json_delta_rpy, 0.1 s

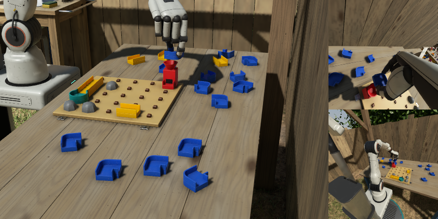R 629 12 153, 0 1 -100, 64 -77 -1, 29, tips 22 32 176, 22 100 178, 9 64 90, -14 60 80, -31 59 73. Base. Camera 971 -1284 545, -26 87 -42, 96 28 -1

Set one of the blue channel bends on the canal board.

{"arm": {"position": {"x": -1.8, "y": -26.0, "z": -1.5}, "rotation": {"roll": 0.0, "pitch": 0.0, "yaw": 0.7}, "grip": 0.10}}
